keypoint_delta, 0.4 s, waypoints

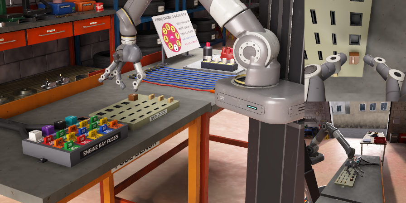R -105 492 1859, -3 100 1, -84 -3 54, 36, tips 0 -31 176, 30 122 159, 0 28 178, -30 119 162. Base. Camera 563, 0 29 96, 100 2 0

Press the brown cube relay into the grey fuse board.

R514536524496499503504500498t500500500i500504496m500500500r500505495 B500500500
